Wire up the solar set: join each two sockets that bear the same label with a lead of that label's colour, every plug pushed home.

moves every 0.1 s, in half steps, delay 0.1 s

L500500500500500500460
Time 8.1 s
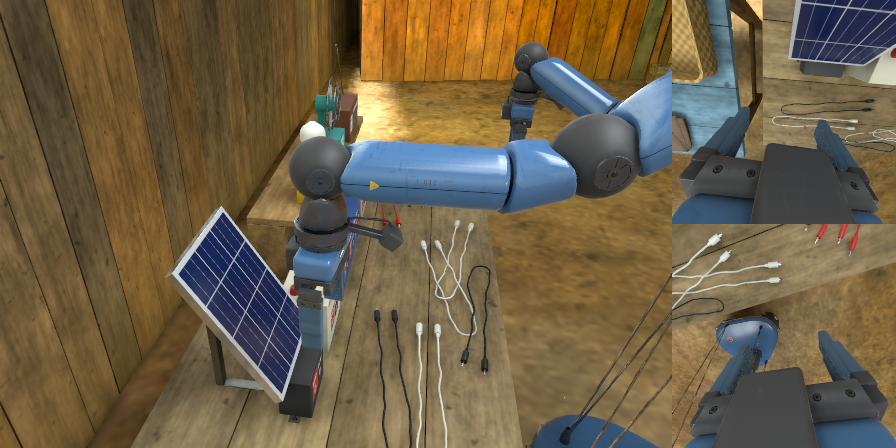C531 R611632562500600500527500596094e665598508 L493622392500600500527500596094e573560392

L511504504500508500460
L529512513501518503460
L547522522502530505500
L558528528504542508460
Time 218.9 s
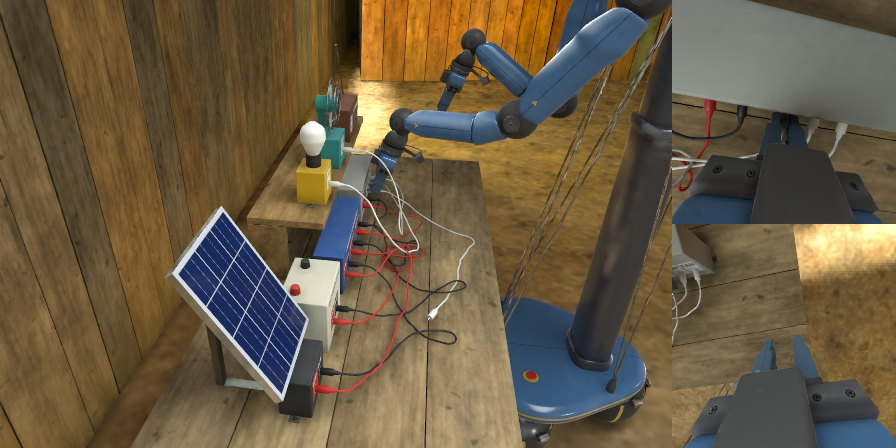C531 R584640671467594505516500599028e666623636 L526681605470595505516500599012e608608557

hold
hold
hold
L485496505
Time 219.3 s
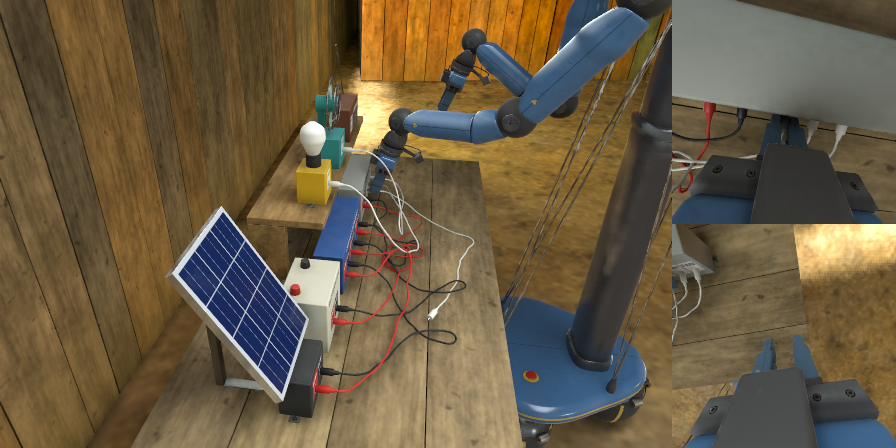C531 R584640670467594505516500599028e666623636 L526681605471595505516500599012e607607558

L476494506
L469492508
L469490508
L467492509
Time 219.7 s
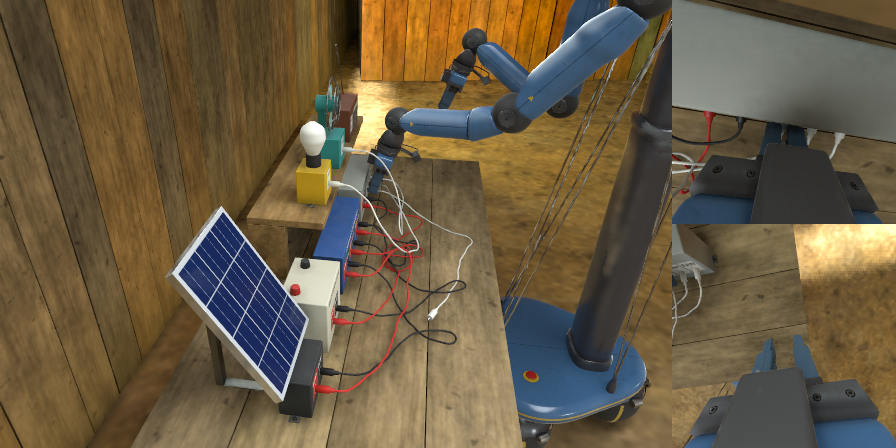C531 R584640670467594506516500599028e666623636 L525681605473596504517500599012e604605559

L471494509
L487496506
L503498503
L506498502
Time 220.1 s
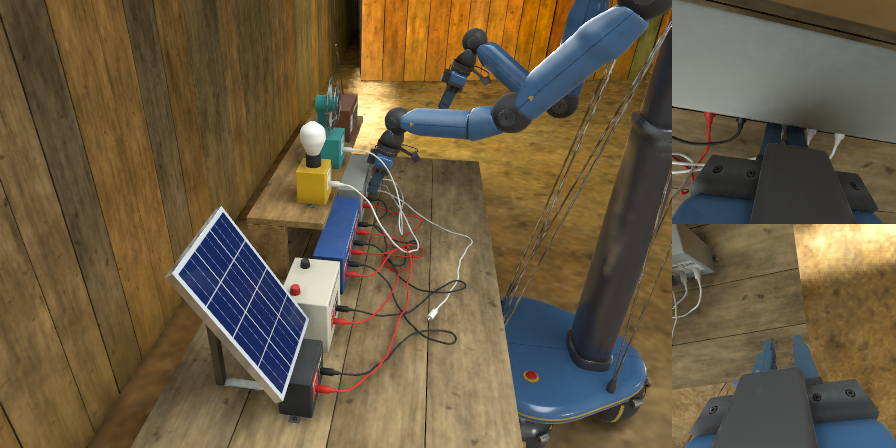C531 R584640670467594505516500599028e666623636 L524681605472596504516500599012e604605559

L506498502
hold
hold
L502498501 B500500500
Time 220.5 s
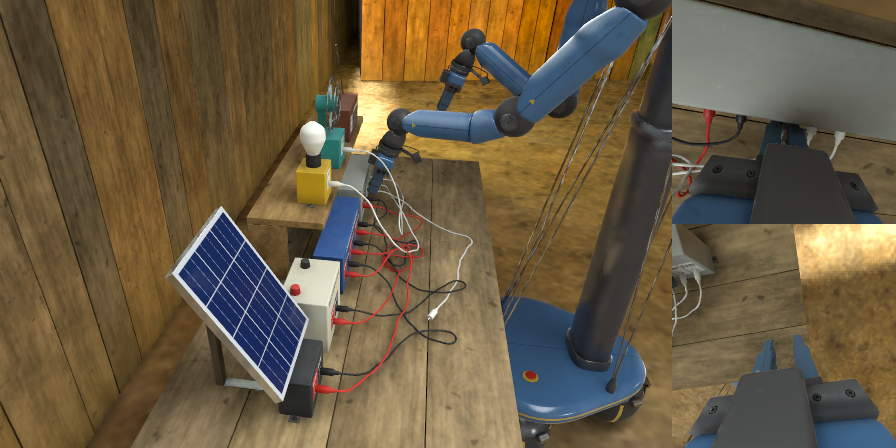C531 R584640670467594505516500599028e666623636 L524681605470595505516500599012e606607558

hold
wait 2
L502498501500500500516
hold
hold
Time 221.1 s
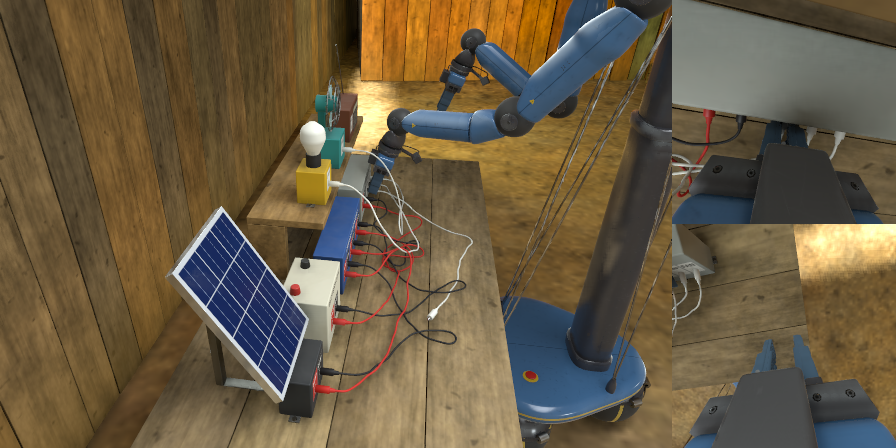C531 R583640670467594505516500599028e666623636 L524681605470595505516500599012e606607558

hold
hold
hold
hold
L506478500
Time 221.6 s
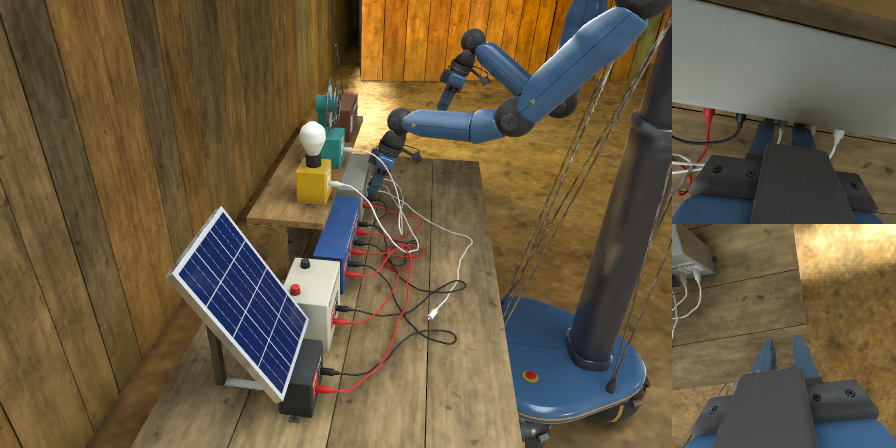C531 R584640671467594505516500599028e666623636 L525681605470595505516500599028e607607558

L515452499
L531428490500496500500
L551414476500490500500
L570418460500486500500
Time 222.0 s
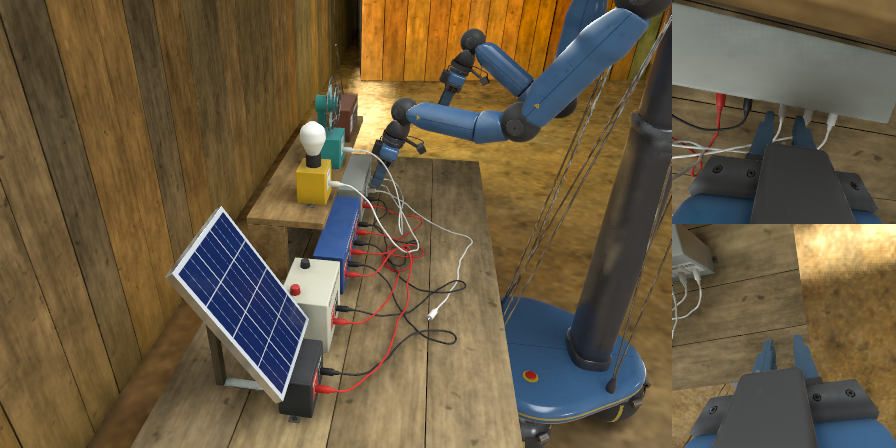C531 R583641671468594505516500599028e666623636 L528671604470595505515500599028e611610555

L583436443500482500500
L576454421500478500500
L556470399498474499500
L535484383498472499500
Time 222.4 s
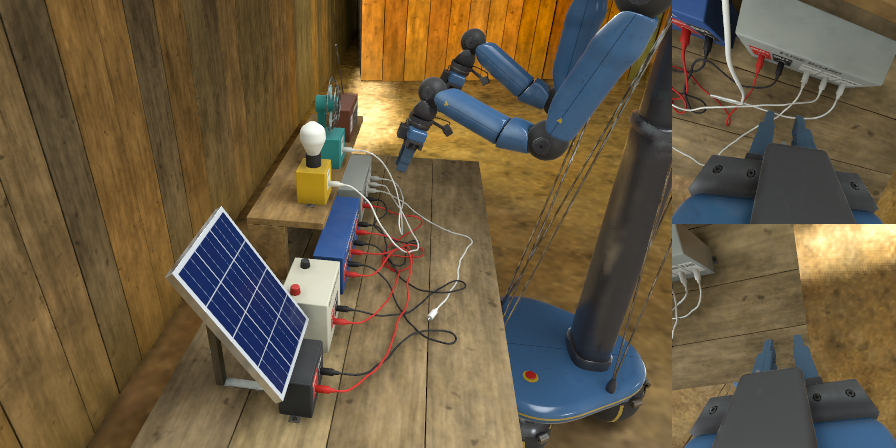C531 R584640671467594505516500599028e666623636 L545656592469595501502499600028e626618545

L519492375500472500500
L509498373500472500500
L505500372498470499500
L502502373498470499500
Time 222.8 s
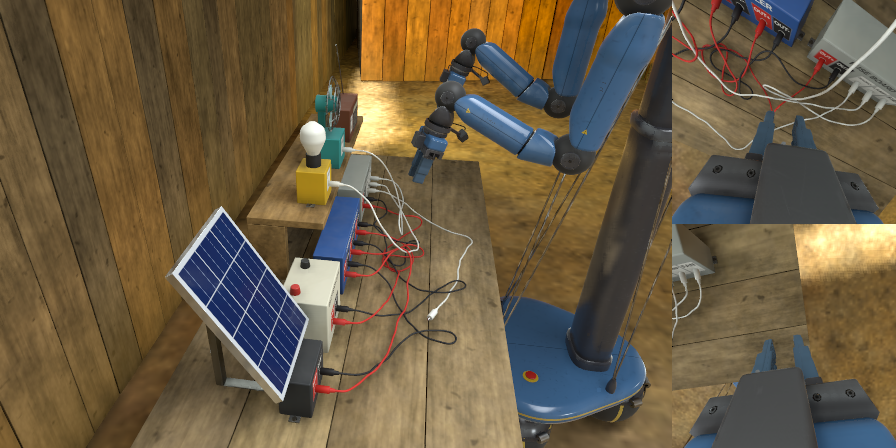C531 R583640670467594505516500599028e666623636 L550654565469595495481499598028e637622535

L502502373498470499500
L501500370498468499500
L501500370498468499500
L503502371498470499500
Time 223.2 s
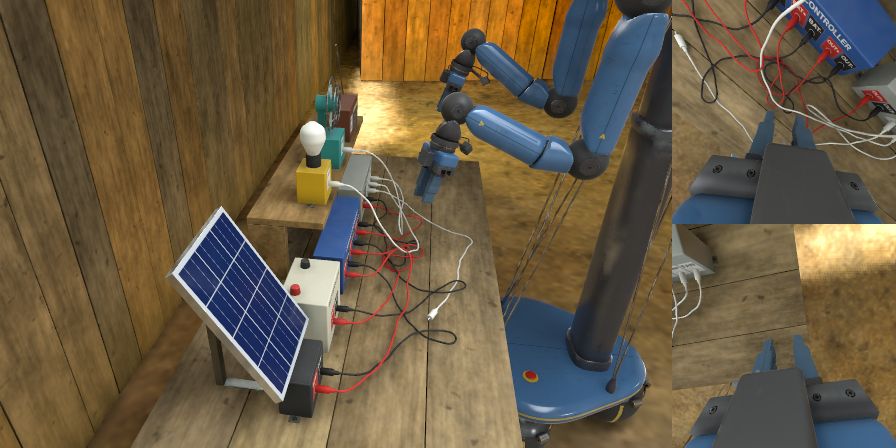C531 R584640671467594505516500599028e666623636 L551654537472595488459499591028e642623530

L503502371498470499500
L503502371497470501500
L502502373497472501500
L502508373500472500500
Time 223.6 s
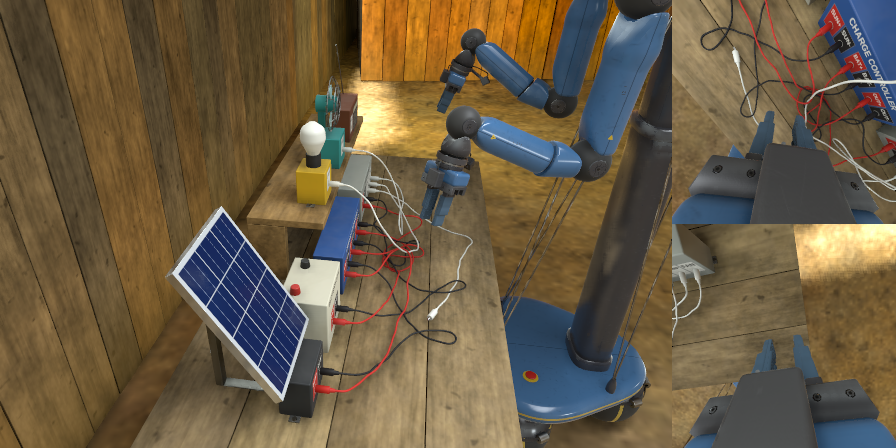C531 R584640670467594505516500599028e666623636 L552654509475595482440500580028e642623528

L500518374500474500500
L499544389498476499500
L495572409497478501500
L496586441497482501500
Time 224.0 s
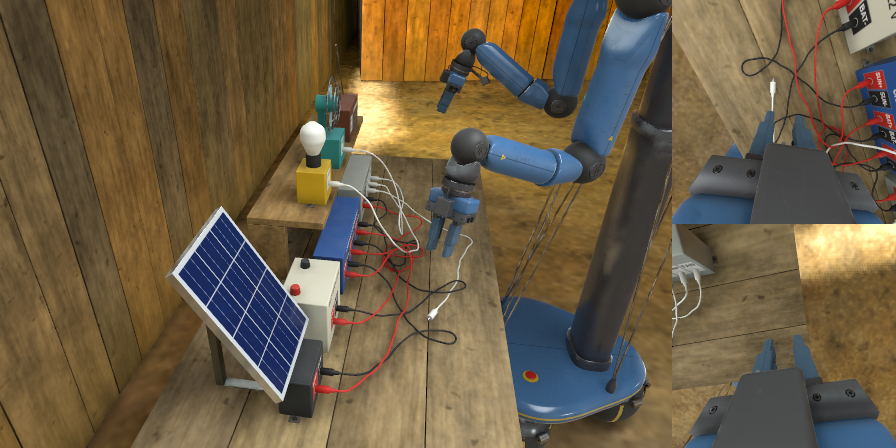C531 R584640670467594505516500599028e666623636 L552659483479595478425500567028e637622524

L498584471498486499500
L500562489
L500536496
L501516498499498502500
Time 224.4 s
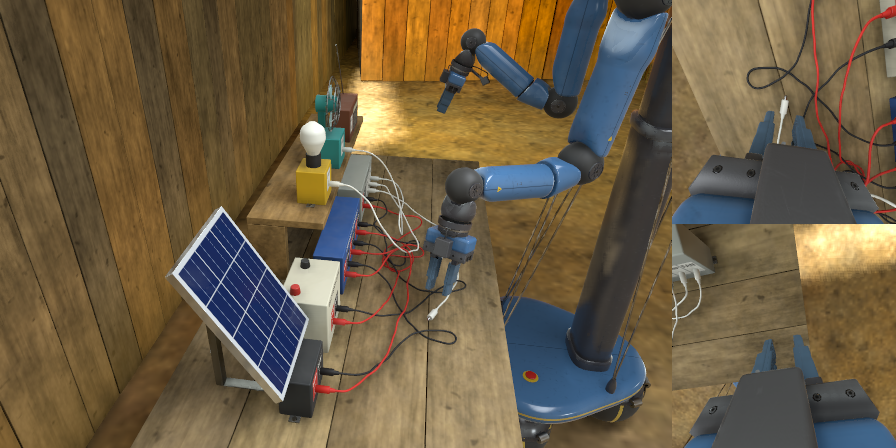C531 R583640670467594505516500599028e666623636 L552676474482595475419500559028e635621522

hold
hold
L500500500
hold
hold
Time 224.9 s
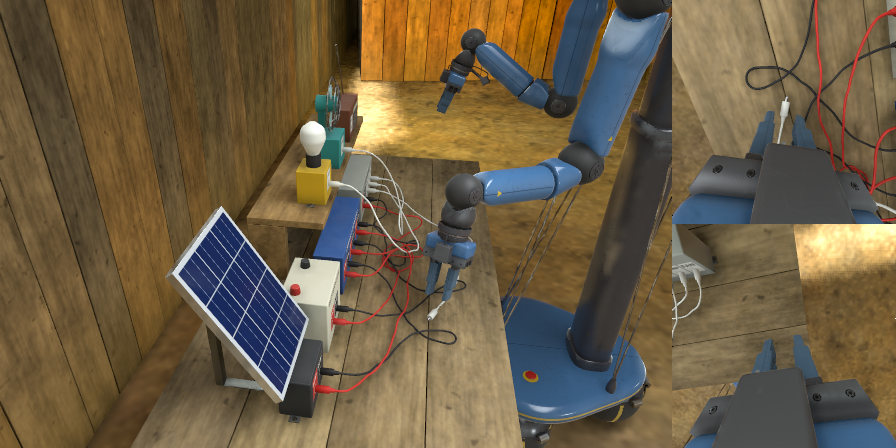C531 R584640670467594505516500599028e666623636 L552678474482595475419500558028e635621523

hold
hold
hold
L499500497
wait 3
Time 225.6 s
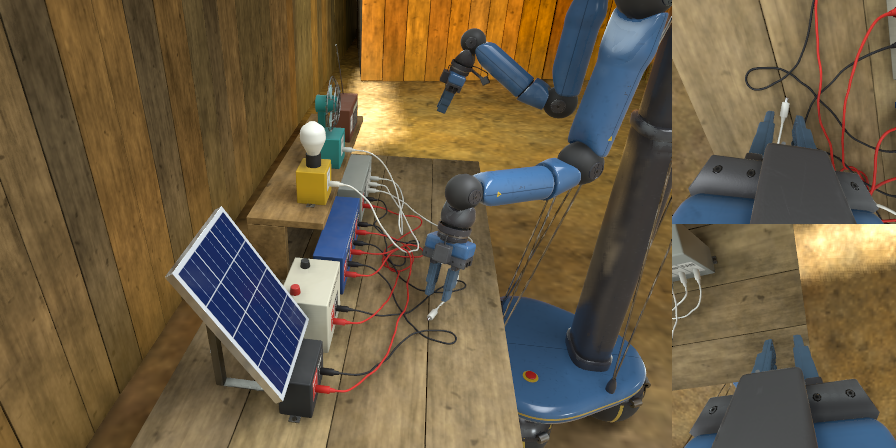C531 R584640670467594505516500599028e666623636 L552678474482595475419500558028e635621522

L496516499
L493532495501500498500
L493540495
L495540496
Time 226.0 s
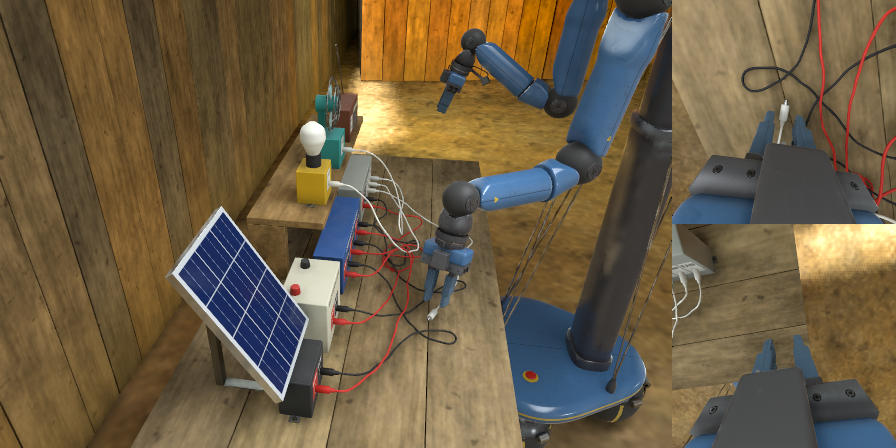C531 R584640671467594505516500599028e666623636 L551683473483595475419500558028e634621522

L499532497
L500520500
L500510500
hold
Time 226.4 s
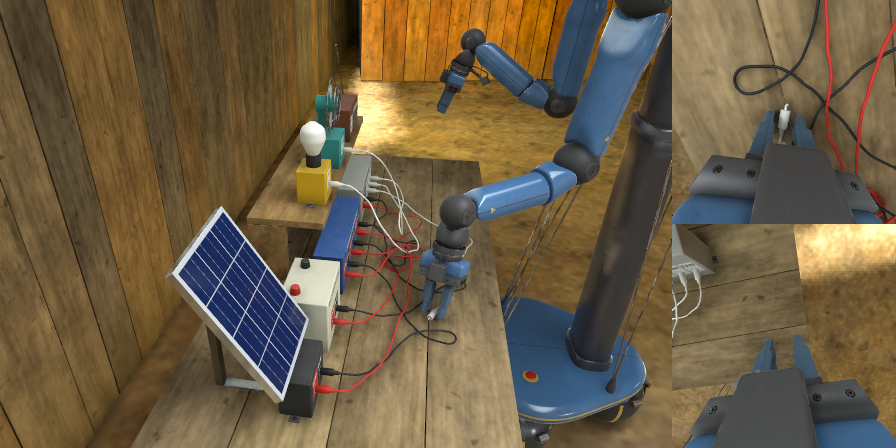C531 R583640670467594505516500599028e666623636 L550689473483595475418500558028e632621521

hold
L500498500500500500472
hold
hold
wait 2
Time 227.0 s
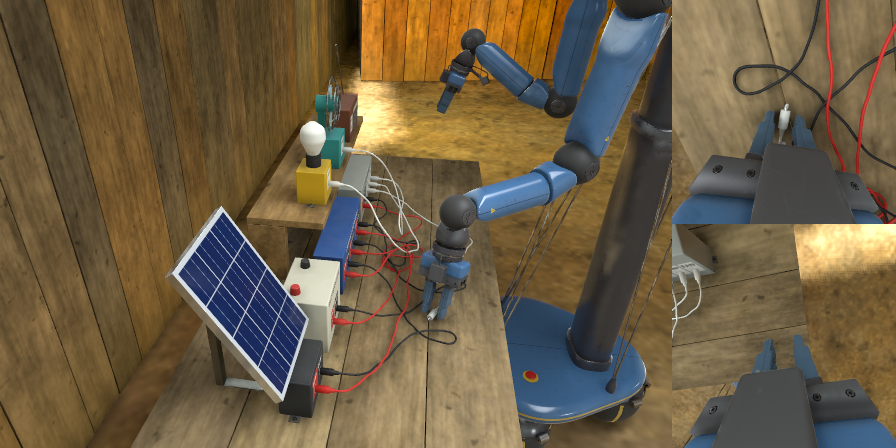C531 R583640670467594505516500599028e666623636 L550689473483595475418500558023e632621521

hold
hold
hold
L508476501
L518448504500504500500
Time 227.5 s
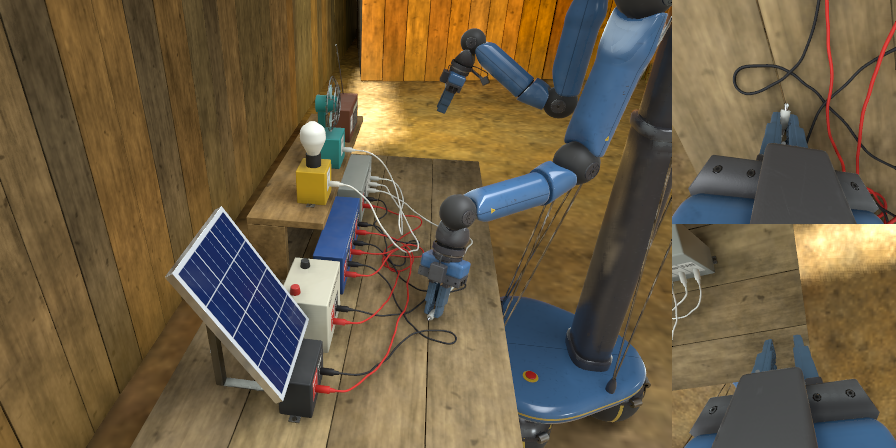C531 R584640670467594505516500599028e666623636 L550689473483595475419500558012e632621521

L523422517500510500500
L521404535500514500500
L511410564500520500500
L499428589500522500500
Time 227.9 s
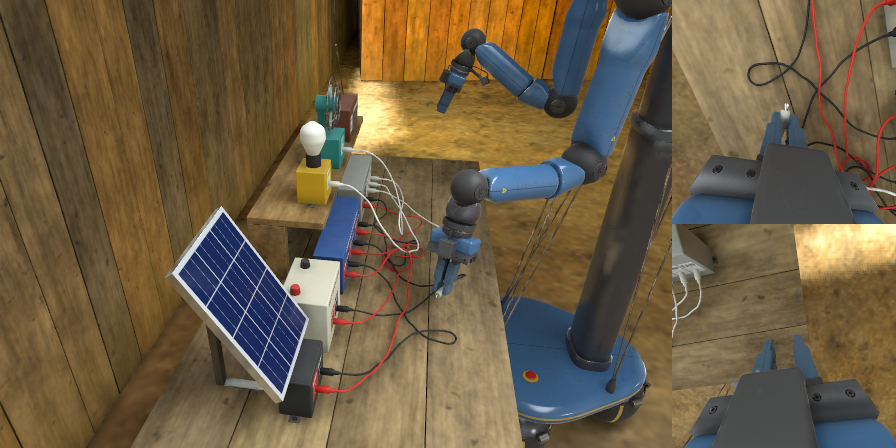C531 R584640670467594505516500599028e666623636 L554673477480595476423500563012e639622524

L486448606501524498500
L477464615501526498500
L472472617502526501500
L471474619502528501500
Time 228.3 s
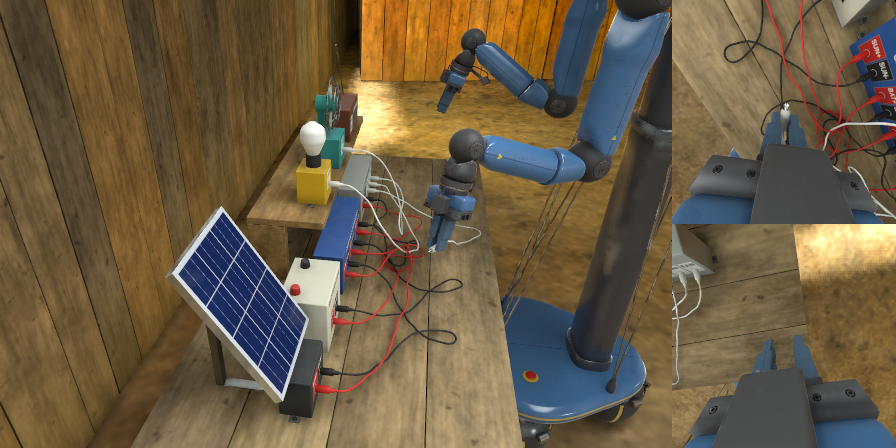C531 R584640671467594505516500599028e666623636 L552660499477595479435501576012e642622527

L473474620502530501500
L473474620502530501500
L473476620501530498500
L472476622501530498500
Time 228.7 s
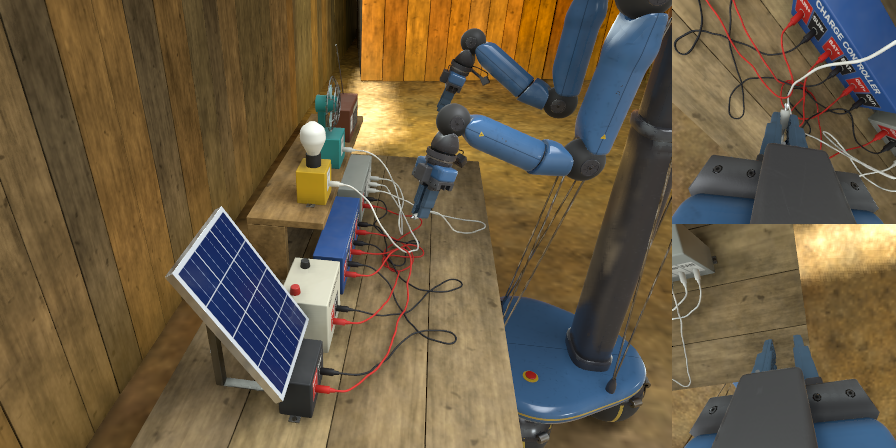C531 R584640670467594506516500599028e666623636 L546654525472595485454500589012e638622529

L470474621502530501500
L473474620502530501500
L473474620502530501500
L473474620500530500500
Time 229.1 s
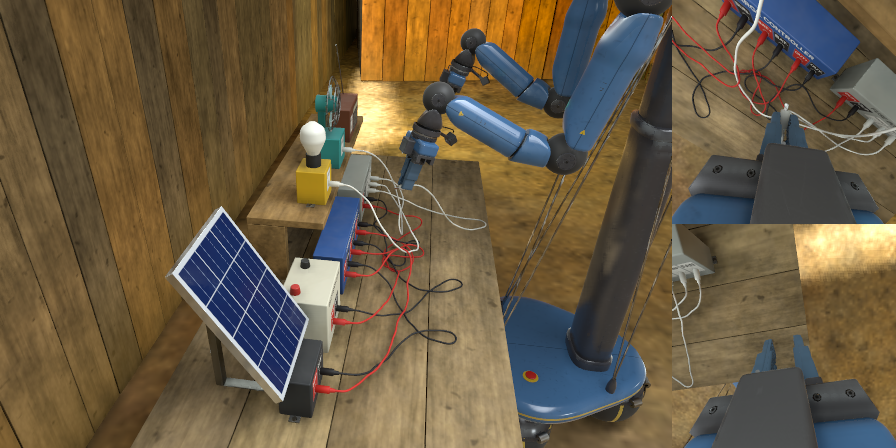C531 R583640670468594506516500599028e666623636 L540649552470595492475500597012e629620535

L473474620501528498500
L475474621503526499500
L475472619502526501500
L474472616502524501500
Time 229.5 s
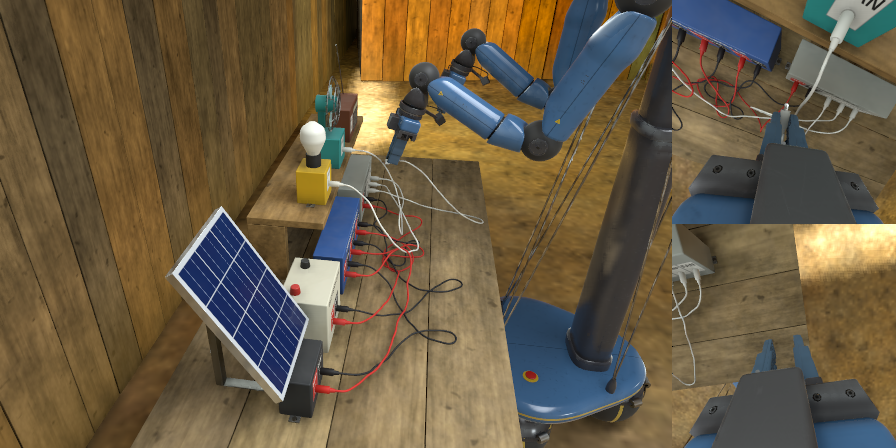C531 R584640670467594506516500599028e666623636 L534643578470595499496500600012e618616545

L472474616500522500500
L469474612500520500500
L463478593502514501500
L462486567
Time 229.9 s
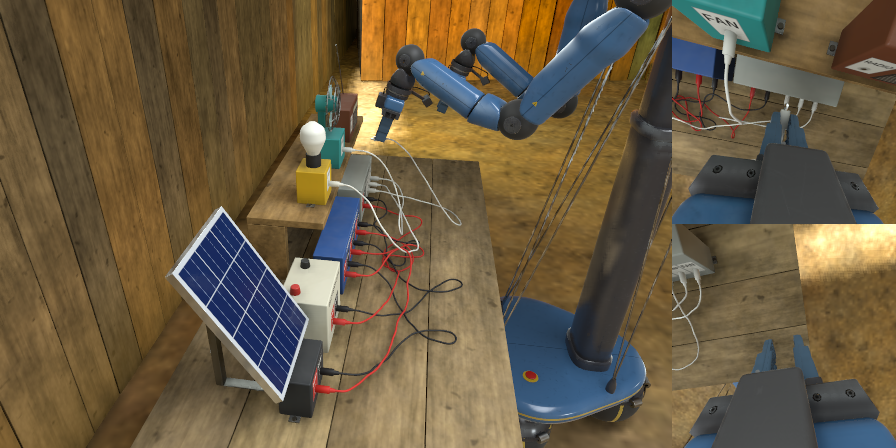C531 R584640670467594506516500599028e666623636 L527637604470595503513501599012e607607559

L470492536502502501500
L478496509
L488498498
hold
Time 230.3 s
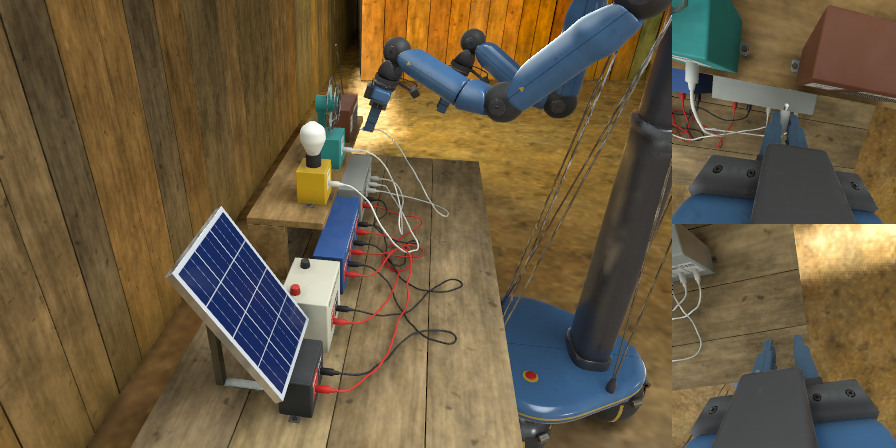C531 R583641671467594505516500599028e666623636 L520635614470595505517500599012e600600565

hold
hold
hold
L500506517
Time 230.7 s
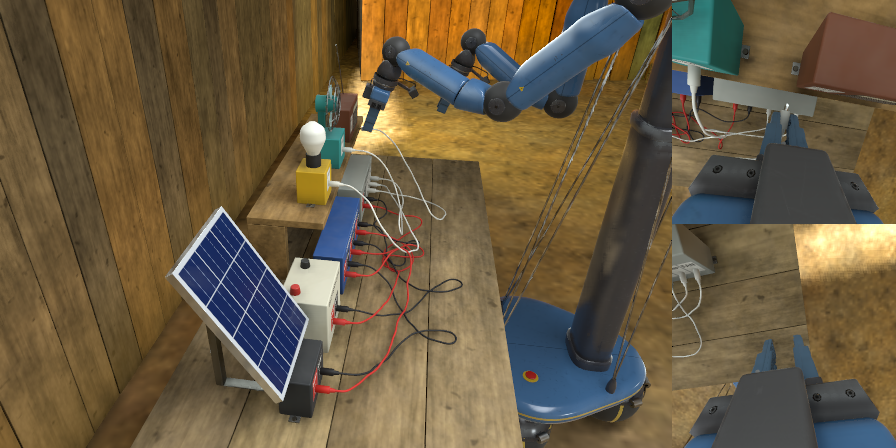C531 R584640670467594505516500599028e666623636 L520635614470595505516500599012e600599565

L499510536
L498510546
L495510547
L489506534500502500500
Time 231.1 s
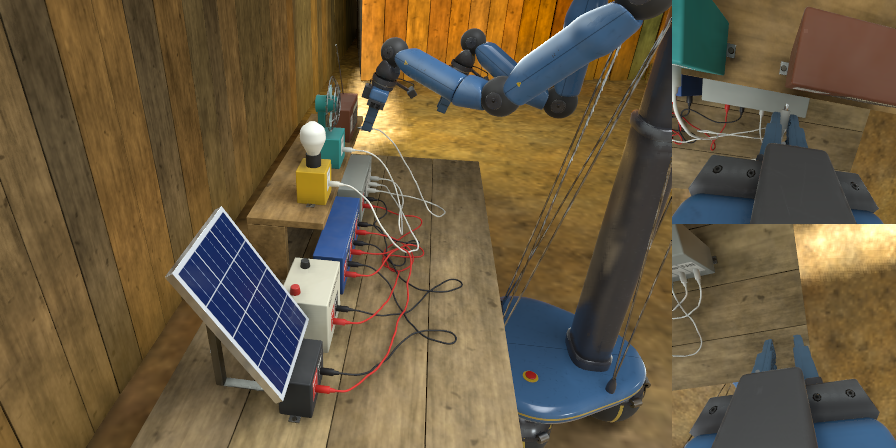C531 R583640670467594505516500599028e666623636 L519637620470595505516500599012e599596569

L483502517
L483500506
L482500502
L485498501
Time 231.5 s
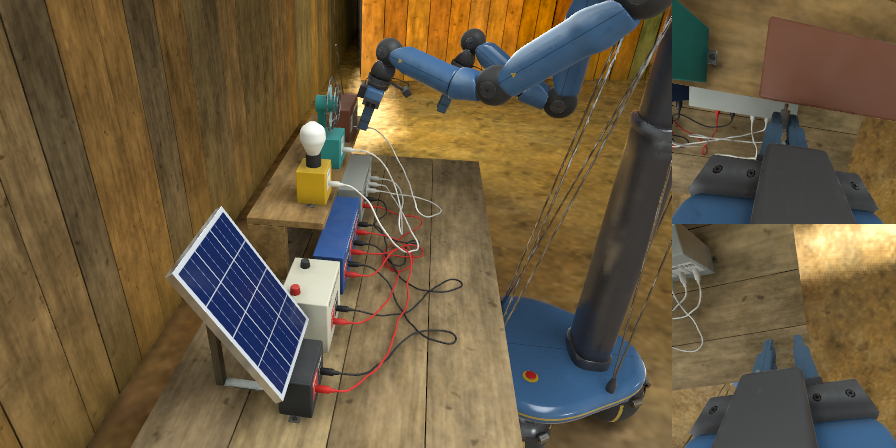C531 R583641671467594505516500599028e666623636 L516638626470595505517500599012e596591572

L487498501
hold
hold
hold
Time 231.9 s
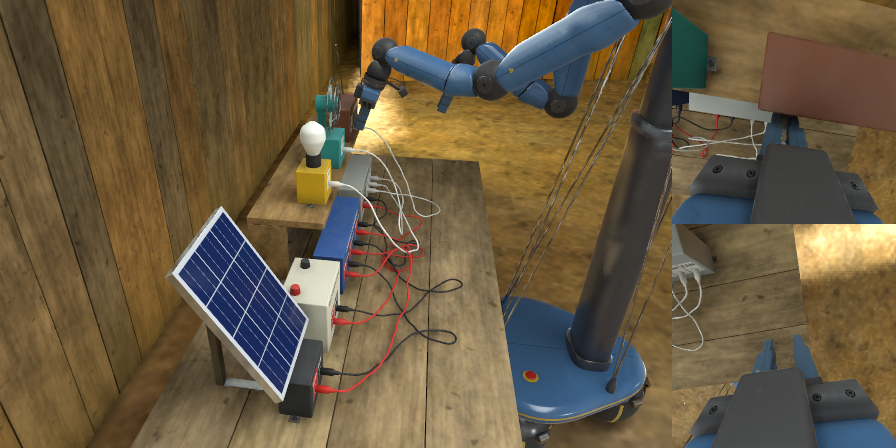C531 R584640670467594505516500599028e666623636 L514638626471595505517500599012e594589573

L484496503
L475494504
L468492505
L466492505
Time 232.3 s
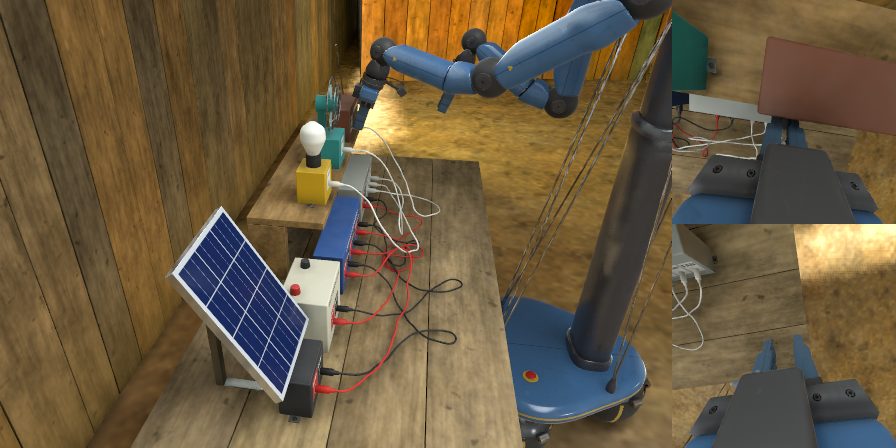C531 R584640670467594505516500599028e666623636 L513638626472596505517500599012e592586574

L468492505
L473494505
L489496502
L504498500
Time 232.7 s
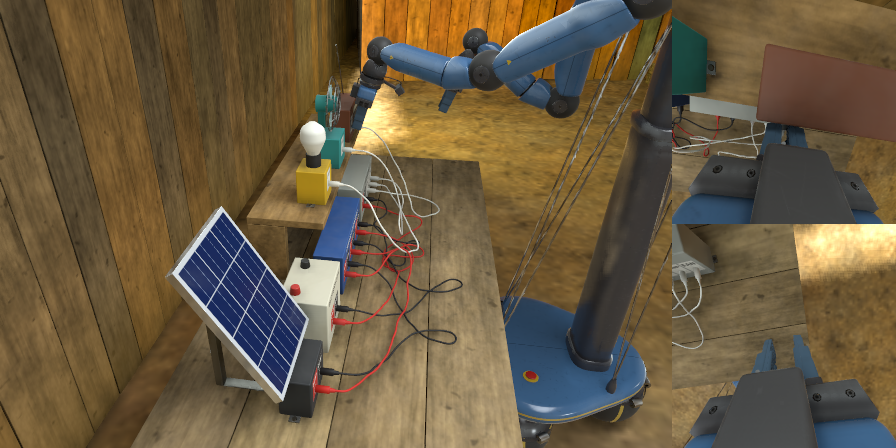C531 R585640670467594506516500599028e666623636 L513638626473596504517501599012e590584575

L507498498
hold
hold
hold
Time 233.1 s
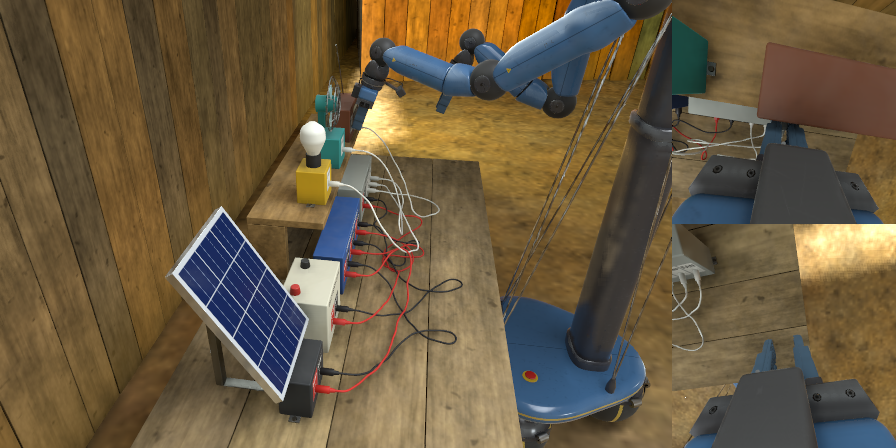C531 R583641671468594505516500599028e665623636 L513638626470595505517500599012e593588573

L503498499 B500500500
hold
hold
hold
L503498499500500500516
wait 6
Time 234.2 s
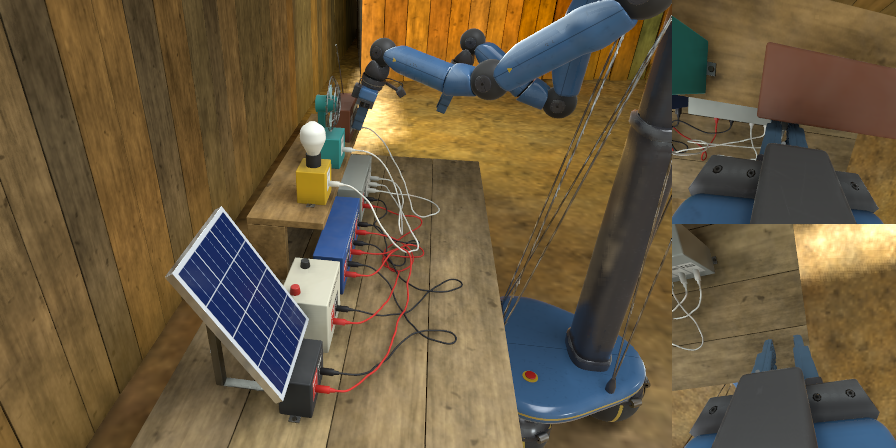C531 R583641671468594505516500599028e665623636 L513638626470595505517500599012e593588573

hold
L502498501
L510484497
L523466496
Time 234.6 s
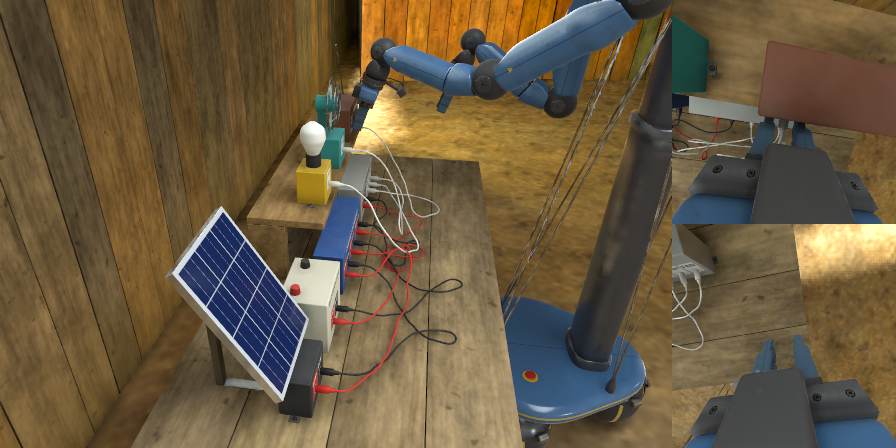C531 R583640670467594505516500599028e665623636 L513638626470595505517500599028e593588573

L552460492
L582466486
L602478482
L609490481
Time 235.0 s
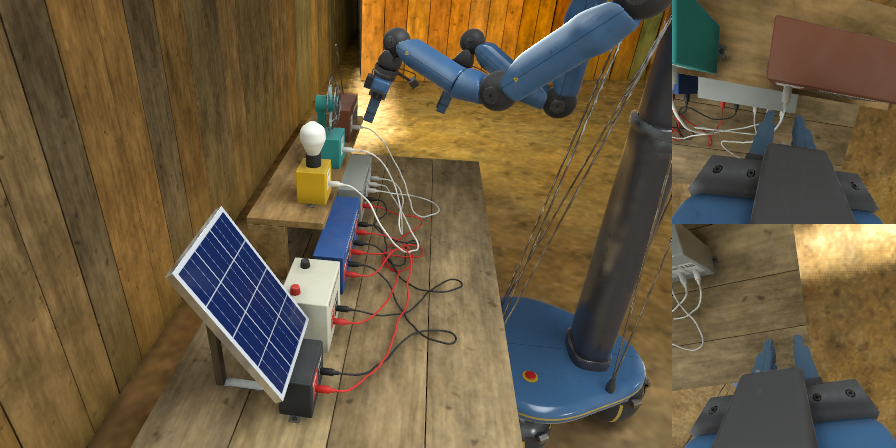C531 R583641671468594505516500599028e665623636 L524631624470595506517500598028e600596571

L612498480
L610500479
L608502480
L604502483
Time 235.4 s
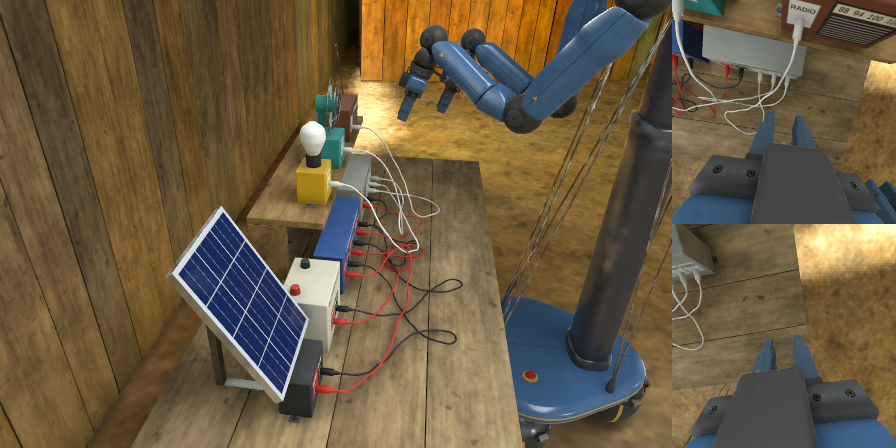C531 R583640671467594505516500599028e665623636 L548629620469595506517500598028e616609564

L587500485
L564500488
L534502494
L511502498
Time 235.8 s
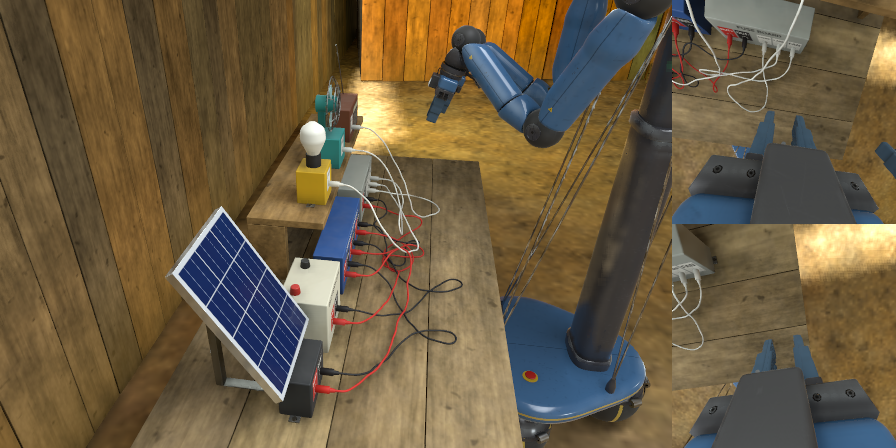C531 R583640670467594505516500599028e665623636 L568629616469595506517500598028e626615559

hold
hold
hold
hold
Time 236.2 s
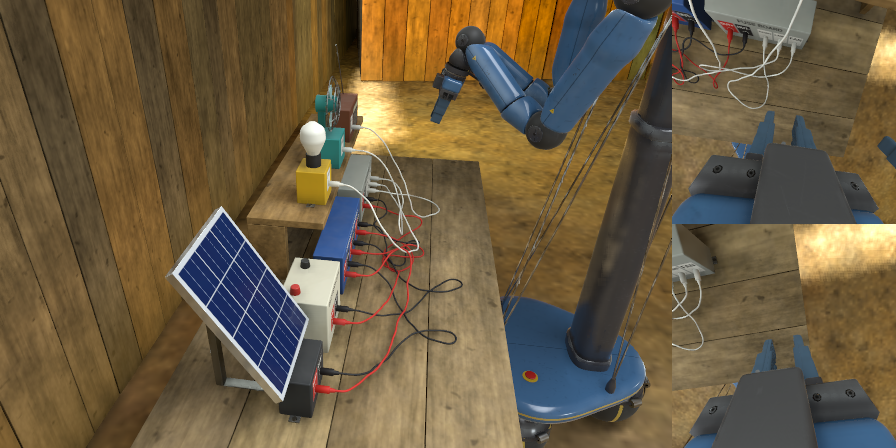C531 R583641671467594505516500599028e665623636 L569629616470595505517500599028e627615558

hold
hold
hold
hold
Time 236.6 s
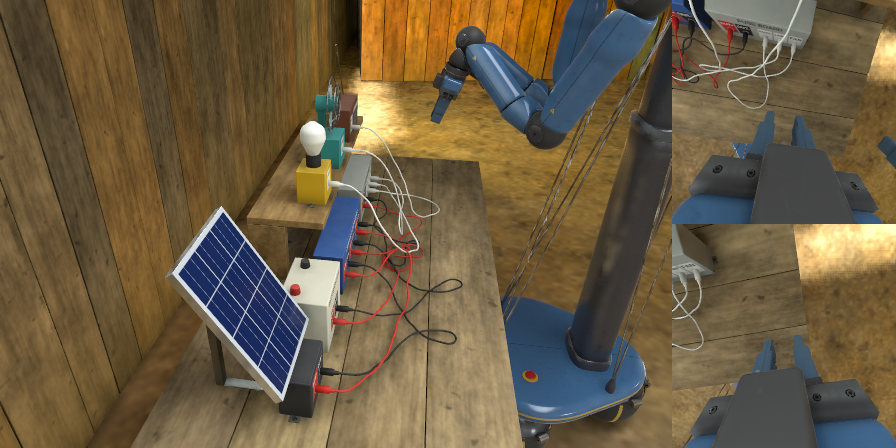C531 R583640671467594505516500599028e665623636 L569629616470595505517500599028e627615558

hold
hold
hold
hold
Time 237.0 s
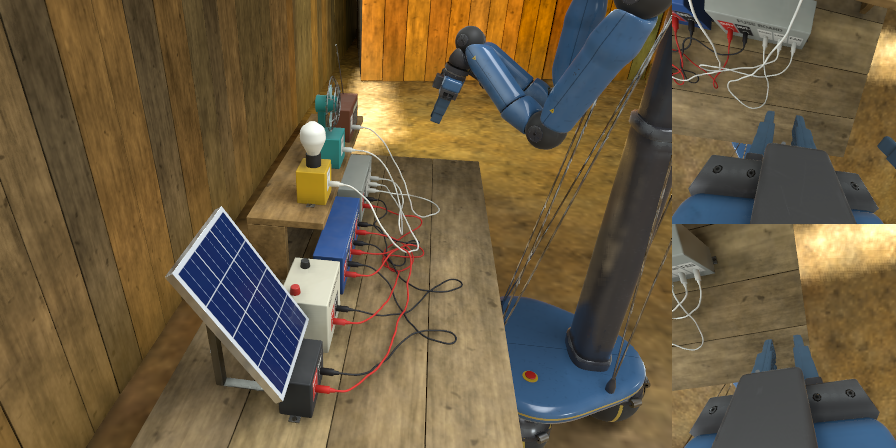C531 R583640671467594505516500599028e665623636 L569629616470595505517500599028e627615558

hold
hold
hold
hold
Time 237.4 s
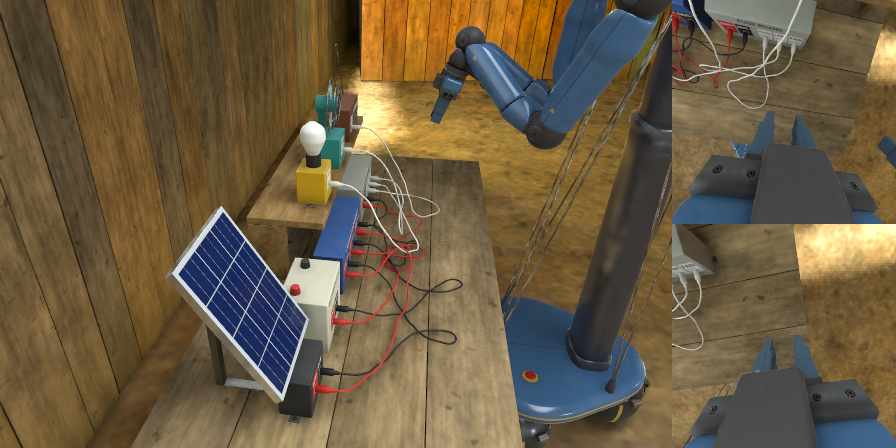C531 R583640671467594505516500599028e665623636 L569629616470595505517500599028e627615558

done
